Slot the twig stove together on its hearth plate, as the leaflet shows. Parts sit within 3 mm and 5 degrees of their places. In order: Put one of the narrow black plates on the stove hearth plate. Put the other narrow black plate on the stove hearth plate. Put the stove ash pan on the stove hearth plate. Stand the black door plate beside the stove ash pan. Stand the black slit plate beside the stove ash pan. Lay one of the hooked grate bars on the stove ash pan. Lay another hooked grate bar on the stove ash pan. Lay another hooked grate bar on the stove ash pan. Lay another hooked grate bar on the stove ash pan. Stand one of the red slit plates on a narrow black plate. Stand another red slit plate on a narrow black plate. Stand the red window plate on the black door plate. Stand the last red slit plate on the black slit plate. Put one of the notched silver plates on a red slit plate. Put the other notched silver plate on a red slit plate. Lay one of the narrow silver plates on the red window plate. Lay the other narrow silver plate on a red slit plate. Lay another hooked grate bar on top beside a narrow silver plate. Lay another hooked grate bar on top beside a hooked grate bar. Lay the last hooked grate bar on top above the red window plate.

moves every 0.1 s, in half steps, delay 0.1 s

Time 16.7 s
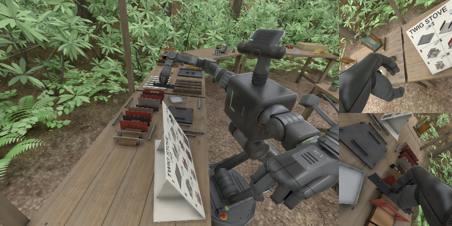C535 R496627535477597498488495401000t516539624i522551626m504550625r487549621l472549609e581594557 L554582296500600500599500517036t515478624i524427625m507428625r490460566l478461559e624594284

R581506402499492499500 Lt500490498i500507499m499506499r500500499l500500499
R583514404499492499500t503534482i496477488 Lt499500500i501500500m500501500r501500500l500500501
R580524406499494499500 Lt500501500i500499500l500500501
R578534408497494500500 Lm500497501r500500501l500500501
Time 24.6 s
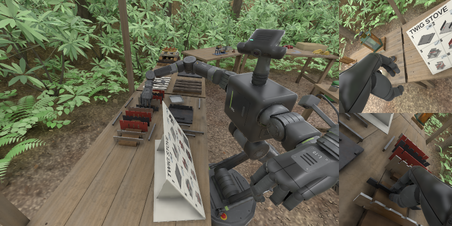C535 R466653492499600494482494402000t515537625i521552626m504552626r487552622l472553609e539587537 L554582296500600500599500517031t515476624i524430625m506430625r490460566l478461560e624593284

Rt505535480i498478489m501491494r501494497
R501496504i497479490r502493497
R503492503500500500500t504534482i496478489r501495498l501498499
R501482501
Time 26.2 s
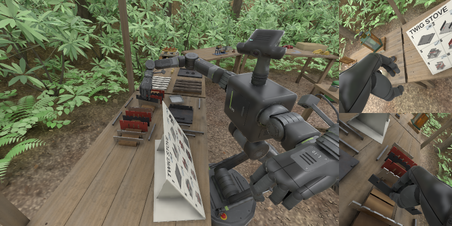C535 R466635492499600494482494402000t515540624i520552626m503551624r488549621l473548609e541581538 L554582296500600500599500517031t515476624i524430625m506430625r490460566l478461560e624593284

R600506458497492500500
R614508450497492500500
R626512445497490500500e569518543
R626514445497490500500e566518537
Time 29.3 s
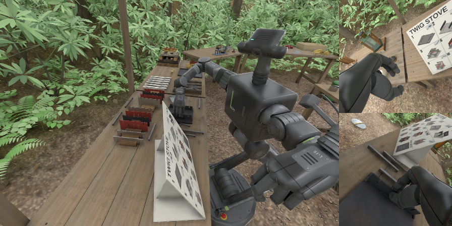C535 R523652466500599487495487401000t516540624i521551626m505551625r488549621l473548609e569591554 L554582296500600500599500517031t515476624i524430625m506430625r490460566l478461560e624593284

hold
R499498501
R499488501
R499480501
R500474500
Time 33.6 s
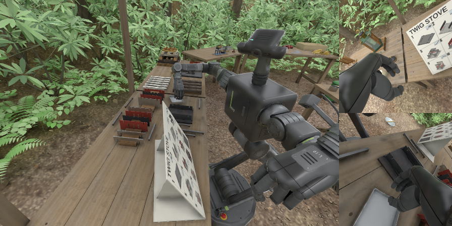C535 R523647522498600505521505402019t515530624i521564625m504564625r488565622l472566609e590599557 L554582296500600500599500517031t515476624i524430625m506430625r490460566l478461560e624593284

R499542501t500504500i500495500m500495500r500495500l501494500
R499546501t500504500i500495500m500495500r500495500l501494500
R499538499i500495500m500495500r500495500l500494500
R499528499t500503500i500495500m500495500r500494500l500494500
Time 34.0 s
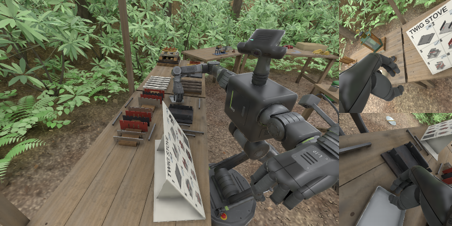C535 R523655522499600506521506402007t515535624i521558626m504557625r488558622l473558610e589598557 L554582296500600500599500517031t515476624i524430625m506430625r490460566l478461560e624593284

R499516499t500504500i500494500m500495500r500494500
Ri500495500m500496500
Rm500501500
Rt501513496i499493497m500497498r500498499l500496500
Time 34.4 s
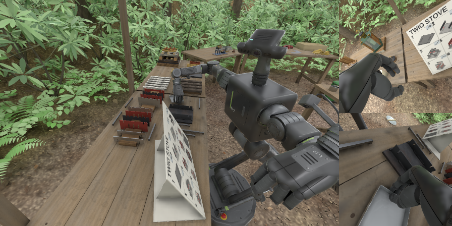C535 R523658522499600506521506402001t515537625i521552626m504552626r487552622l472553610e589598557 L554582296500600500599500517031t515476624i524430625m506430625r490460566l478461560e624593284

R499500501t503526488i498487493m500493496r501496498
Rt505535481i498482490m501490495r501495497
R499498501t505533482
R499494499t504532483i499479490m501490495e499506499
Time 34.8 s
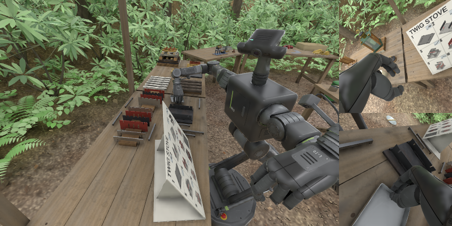C535 R523658522499600506521506402000t516541623i520553625m504552625r488550621l472550610e589598557 L554582296500600500599500517031t515476624i524430625m506430625r490460566l478461560e624593284

R499486499r500498499e501510499
R499476499r500499500
R500458500i498478490
R500436500
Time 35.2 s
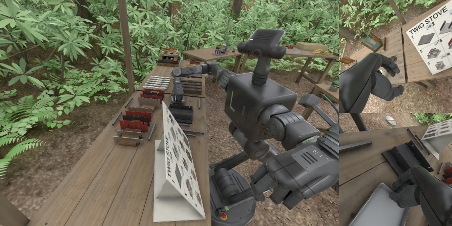C535 R523655522499600506521506402000t516540623i521553626m504551625r488550621l472549610e589599557 L554581296500600500599500517031t515476624i524430625m506430625r490460566l478461560e624593284

R500438500
R499460499
hold
hold
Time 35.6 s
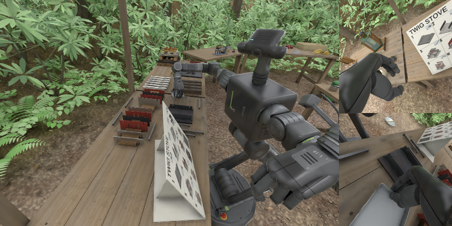C535 R523646522499600506521506402000t516540624i521553626m504551625r488550621l472549610e589599557 L554582296500600500599500517031t515476624i524430625m506430625r490460566l478461560e624593284

hold
hold
hold
hold
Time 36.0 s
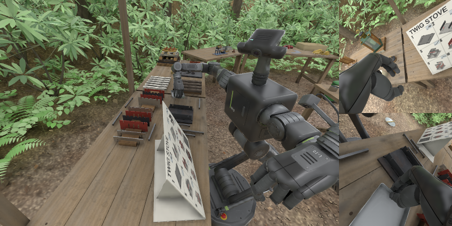C535 R523646522499600506521506402000t516540624i521553626m504551625r488550621l472549610e589599557 L554582296500600500599500517031t515476624i524430625m506430625r490460566l478461560e624593284

R500500497
hold
Rt502532483i498478489
hold
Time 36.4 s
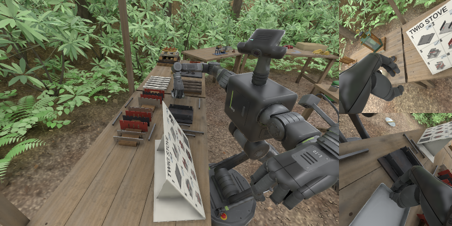C535 R523646522499600506521506402000t516540624i521553626m504551625r488550621l472549610e589599557 L554582296500600500599500517031t515476624i524430625m506430625r490460566l478461560e624593284

hold
R504482486501486499500
R509470471502472496500
R512464454503456494500
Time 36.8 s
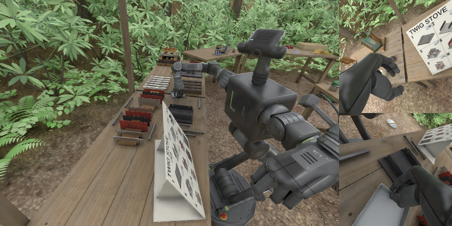C535 R524644520499600506526506404000t516540624i522552626m504551625r488550621l472549610e589599557 L554582297500600500599500517031t515476624i524430625m506430625r490460566l478461560e624593284

R517472444503448494500
R519478440504442496500
R520482439504440496500
R520484439504440496500
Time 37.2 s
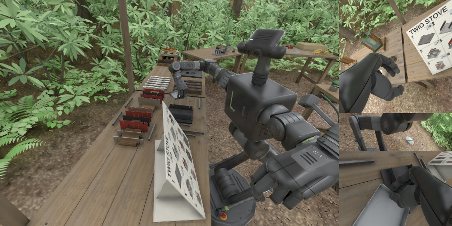C535 R527640510500600508558507419000t516540624i522552626m504551625r488550621l472549610e580594556 L554582296500600500599500517031t515476624i524430625m506430625r490460566l478461560e624593284

R522486437504440496500
R523490439504442496500
R522492437504442496500
R520496439506442497500e425462468 Le499500499
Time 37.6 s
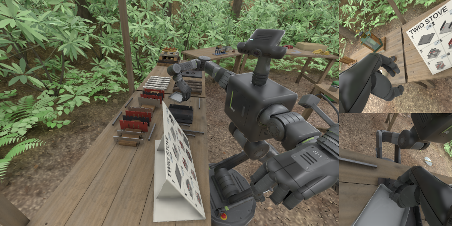C535 R532637498499599511585507447000t516540624i522552626m504551625r488550621l472549610e567589553 L554582296500600500599500517031t515476624i524430625m506430625r490460566l478461560e624593284

R521498440506440497500e421458461
R521502443507444499500
R521508446504448499500
R515522460503462500500
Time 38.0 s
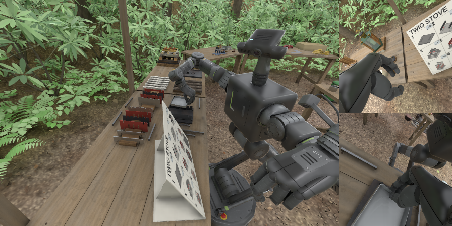C535 R536638487495599515598507484000t516540624i522552626m504551625r488550621l472549610e552582546 L554582296500600500599500517031t515476624i524430625m506430625r490460566l478461560e624593284

R508530476500476500500
R503524492500490500500
R501510499
hold
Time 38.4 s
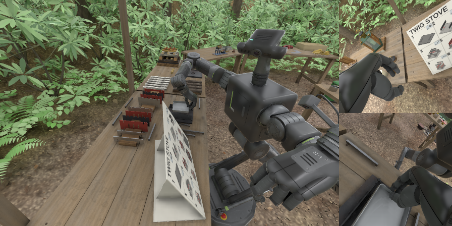C535 R537642482493599515600507499000t516540624i522552626m504551625r488550621l472549610e544580541 L554582296500600500599500517031t515476624i524430625m506430625r490460566l478461560e624593284

hold
hold
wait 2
R500498503
hold
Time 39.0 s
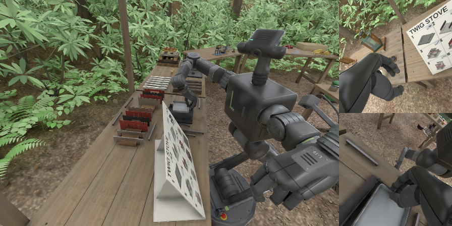C535 R537642482493599514600507499000t516540624i522552626m504551625r488550621l472549610e544581541 L554582296500600500599500517031t515476624i524430625m506430625r490460566l478461560e624593284

hold
hold
R496500496510508502500
R495502491517516501500
R496502490517514501500t501532483
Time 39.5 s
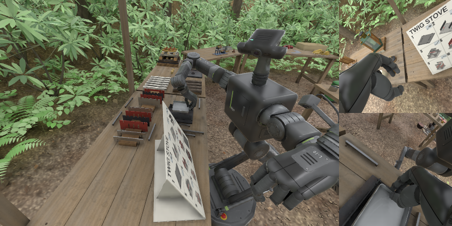C535 R537643482493598518600507496000t516540624i522552626m504551625r488550621l472549610e544580540 L554582296500600500599500517031t515476624i524430625m506430625r490460566l478461560e624593284

hold
hold
R500498503
hold
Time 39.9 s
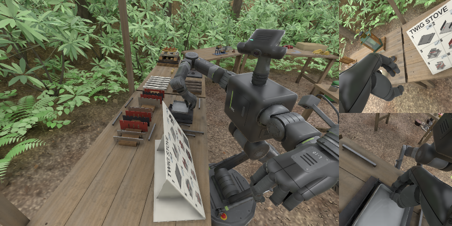C535 R537643481495597524599508492000t516540624i522552626m504551625r488550621l472549610e540580537 L554582296500600500599500517031t515476624i524430625m506430625r490460566l478461560e624593284

hold
R500500500499502499500
R500504500
R499512501
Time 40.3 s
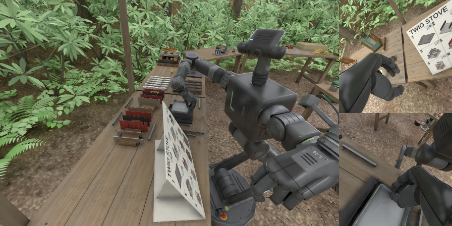C535 R537643481495597523599507491000t516540624i522552626m504551625r488550621l472549610e540580538 L554582296500600500599500517031t515476624i524430625m506430625r490460566l478461560e624593284

R499518501
R501522501e495502494
R501522501
R501524501
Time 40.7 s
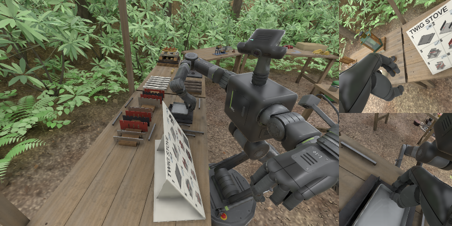C535 R537647481496597524599507491000t516540624i522552626m504551625r488550621l472549610e540581537 L554582296500600500599500517031t515476624i524430625m506430625r490460566l478461560e624593284

R499524501
R499524501
R500522500
hold
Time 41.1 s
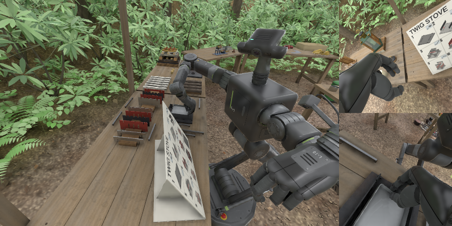C535 R537652481496597523599507491000t516540624i522552626m504551625r488551621l472549610e539582537 L554582296500600500599500517031t515476624i524430625m506430625r490460566l478461560e624593284

R501504501
hold
hold
Rt500517493i498488495m500495498r500499500
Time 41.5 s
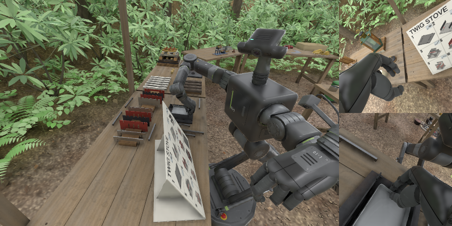C535 R537653481495597523599507491000t516540624i522552626m504551625r488550621l472549610e539583537 L554582296500600500599500517031t515476624i524430625m506430625r490460566l478461560e624593284

R499498501t501500500i500499500m500499500r500499500
R499496501t500499500i500501500m500501500r500501500l500501500
R497492500t500499500i500502500m500502500r500502500l500502500
R493468498500504500500t500500499i500503500m500503500r500504500l500503500
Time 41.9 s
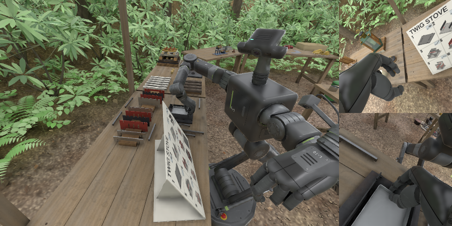C535 R537652481495597523599507491001t516537624i522554626m504552625r488551621l473550610e539583537 L554582296500600500599500517031t515476624i524430625m506430625r490460566l478461560e624593284

R481444493497510500500t500499500m500503500r500504500l500504500
R444438480492530500500t499492500i500510500m500509500r500508500l499511500e501478499
R408452467486548499500i499509499m500510500r500508500l500513500e491484490
R382468459483560499500r500509500e481492482
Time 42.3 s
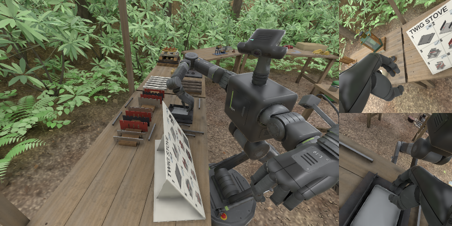C535 R528643477499598519596506474015t515531624i522562626m504561625r488559621l472560610e539579536 L554582296500600500599500517031t515476624i524430625m506430625r490460566l478461560e624594284

R378474457482562501500l501507500e477496478
R379480459481562503500e474498475
R380482457483564508500e474500475
R383484457484564509500e480498478
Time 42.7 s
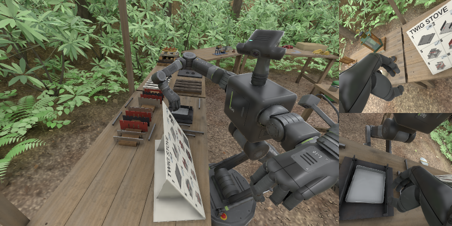C535 R504638469504600507578501437020t515529624i521564625m504564625r488564621l473567610e534579531 L554582296500600500599500517031t515476624i524430625m506430625r490460566l478461560e623594284

R382484456484564512500
R383484457484562512500
R385490456485562513500e477506475
R385490456488562514500e477500472
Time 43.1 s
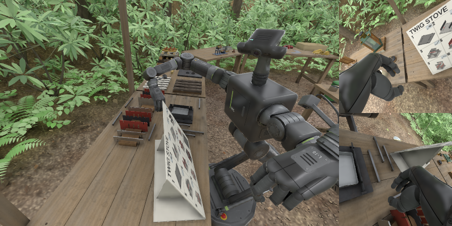C535 R484636461499600497550498413020t515529624i521564625m504564625r488565621l473567610e531579528 L554582296500600500599500517031t515476624i524430625m506430625r490460566l478461560e624593284

R383490455491562517500e477496469
R387492456492562518500e480492469
R394494458492558518500
R415498466495548515500
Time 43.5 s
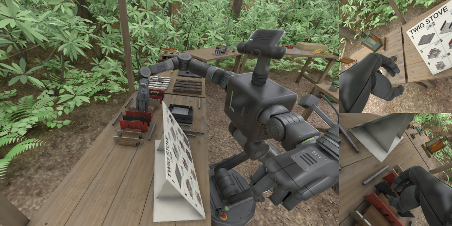C535 R462634452487599494511495401020t515529624i521564625m504564625r488565621l473567610e526579522 L554582296500600500599500517031t515476624i524430625m506430625r490460566l478461560e624593284

R435502473497536511500
R462502485500522508500
hold
R501500501500502503500
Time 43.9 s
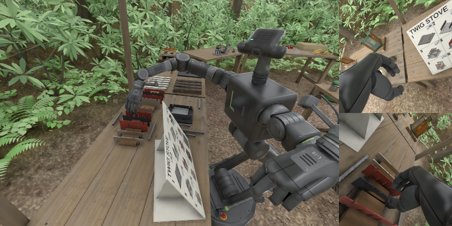C535 R450634447480598496490493401020t515529624i521564625m504564625r488565621l473567610e523578516 L553582296500600500599500517031t515476624i524430625m506430625r490460566l478461560e624593284

R503498503
hold
R503510503t500505500i500496500m500495500r500496500l500494500
R507530502
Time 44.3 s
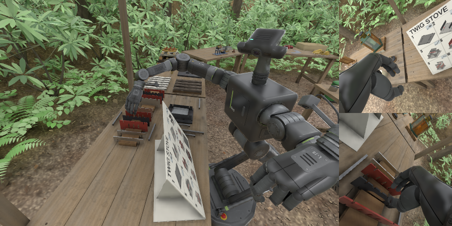C535 R450634447479598495490493401020t515529624i521564625m504564625r488564621l473567610e523578517 L554582296500600500599500517031t515476624i524430625m506430625r490460566l478461560e624593284

R508546503i500496500m500495500r500496500l500494500e497518503
R506550503t500504500i500496500m500495500r500496500l500494500e497516500
R501540504i500496500m500495500r500496500l500494500
R501528501t500503500i500495500m500495500r500496500l500494500
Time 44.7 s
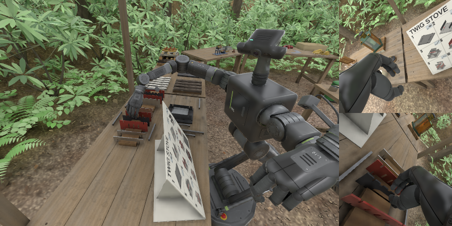C535 R451642447479598495490493401008t515535624i521559625m504557625r488559621l473559610e523581517 L554582296500600500599500517031t515476624i524430625m506430625r490460566l478461560e624593284

R501514501t500504500i500495500m500495500r500495500l500495499
R501504501i500495500m500495500r500496500
Ri500495500m500499500r500495500
Rt501511496i499495498m500497498r500494500l500498500
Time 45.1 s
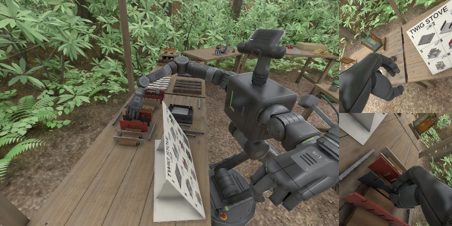C535 R451645447479598495490493401001t515537625i521553626m504553626r487553622l473553609e522583517 L554582296500600500599500517031t515476624i524430625m506430625r490460566l478461560e624593284

Rt503525489i499489494m501494496
Rt504535481i498484491m501491494r501495498
R501496501t504533483m501491495r502493497
R501494501t504532483i497484492m500490495r502492496l500499500
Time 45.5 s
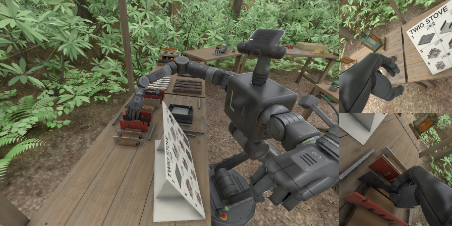C535 R451645447479598495490493401000t516540624i525551625m505552625r487552622l473551609e522583517 L554582296500600500599500517031t515476624i524430625m506430625r490460566l478461560e624593284

R501486501r501493497
R501476501l500499500
R501456501500500503500r501493496
R501434501
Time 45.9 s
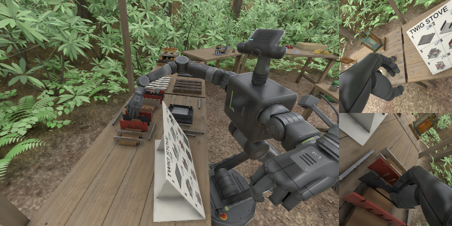C535 R451643447479598495490493401000t515540623i519552624m503552625r487552623l472550609e522582517 L553582296500600500599500517031t515476624i524430625m506430625r490460566l478461560e624593284

R501416501e507462502
R501418501i501479490r500499500e506462497
R501438501e506470497
R501464501
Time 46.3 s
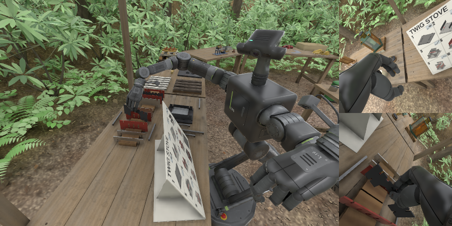C535 R451629447478597496490493401000t517542623i520554625m503550624r488547620l473550609e524576517 L554582296500600500599500517031t515476624i524430625m506430625r490460566l478461560e624594284

Rt501530484
hold
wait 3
R504496502
Rt500530484
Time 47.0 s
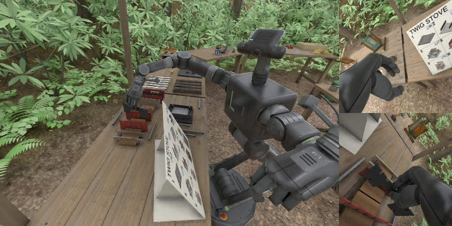C535 R451627447478597496490493401000t518541623i521554625m503550624r488548621l473550609e524574517 L554582296500600500599500517031t515476624i524430625m506430625r490460566l478461560e624593284

R504496502
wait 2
Rt499530484
R507494505499498499500
R531484513499484499500
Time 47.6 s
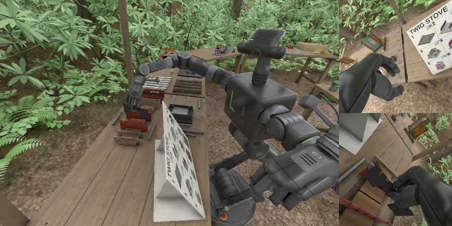C535 R451627447478597495491493401000t517541623i521554625m503551624r488548621l473550609e524574517 L554582296500600500599500517031t515476624i524430625m506430625r490460566l478461560e624593284

R557476524499468499500
R587476537499450501500e529506547
R604482543497440500500e534510550
R617490548499432499500t498529484e537512550
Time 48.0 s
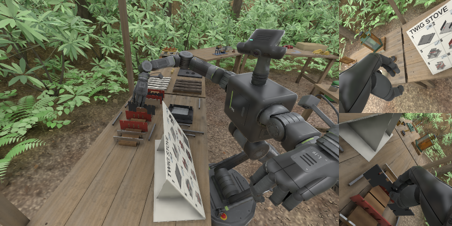C535 R463623451480597490513493401000t517541623i521554625m503551624r488548621l473550609e528575523 L554582296500600500599500517031t515476624i524430625m506430625r490460566l478461560e624593284

R617494548499432499500e535514544
R618500547499430499500e533516540
R617500545497430497500e532512536
R617502545499430496500e530508530
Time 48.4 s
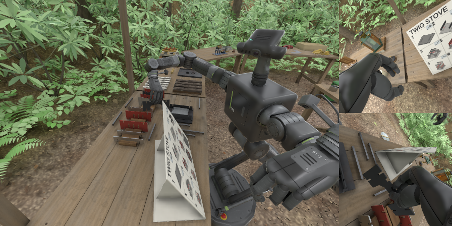C535 R485623460486597481555492417000t517541623i521554625m503551624r488548621l473550609e535578532 L554582296500600500599500517031t515476624i524430625m506430625r490460566l478461560e624593284

R614504545500432497500
R614506545500432497500
R617510545500430497500
R614512545502432496500e526510523
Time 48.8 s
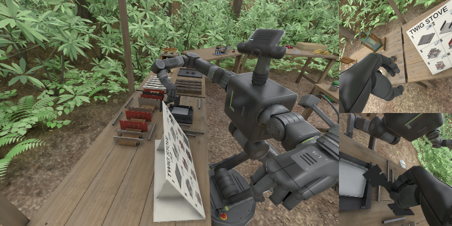C535 R507624468497597477585491449000t517541623i521554625m503551624r488548621l473550609e541580538 L554582296500600500599500517031t515476624i524430625m506430625r490460566l478461560e624593284

R613512544502432496500t497529485e527506521
R613518544502434496500e531508523
R604522541500438497500e526510520
R579534531500452497500
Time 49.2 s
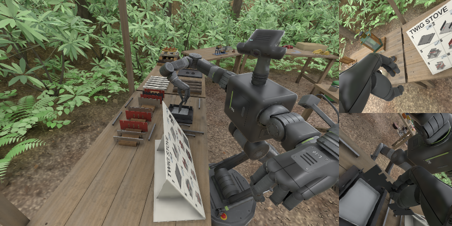C535 R529627477508597479599490490000t516541623i521554625m503551624r488548621l473550609e547582543 L554582296500600500599500517031t515476624i524430625m506430625r490460566l478461560e624593284

R550540519501468499500
R525530510
R510514505501494499500
hold
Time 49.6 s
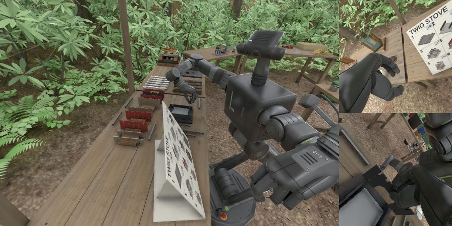C535 R538634480512597481599489509000t516541623i521554625m503551624r488548621l473550609e550584545 L554582296500600500599500517031t515476624i524430625m506430625r490460566l478461560e624594284

hold
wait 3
R497498500t496529484
hold
R497498500
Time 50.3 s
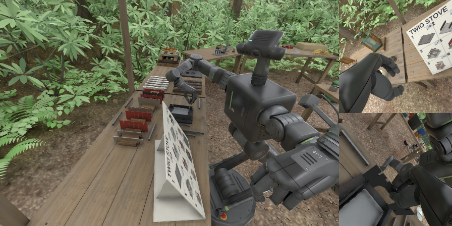C535 R538634480513597481599489510000t516541623i521554625m503551625r488548621l473550609e550584545 L554582296500600500599500517031t515476624i524430625m506430625r490460566l478461560e624594284

hold
hold
hold
R500500503501506499500
R498504504503510500500
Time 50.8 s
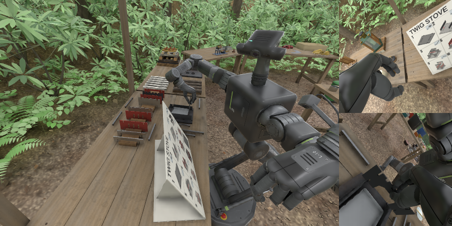C535 R538634480513597482599489509000t516541623i521554625m503551625r488549621l473550609e550585545 L554582296500600500599500517031t515476624i524430625m506430625r490460566l478461560e624594284

R498506504504508499500
R499506501
R500510500503500500500
R500516500
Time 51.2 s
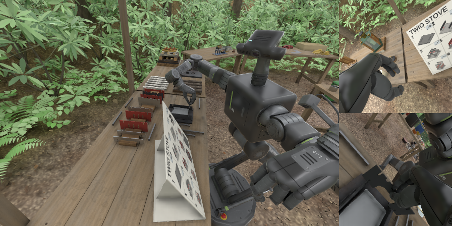C535 R537635480513598483599488505000t516541623i521554625m503551625r488549621l473550609e550585545 L554582296500600500599500517031t515476624i524430625m506430625r490460566l478461560e624594284

R500520500
R500520500501500499500
R500518500
R500514500
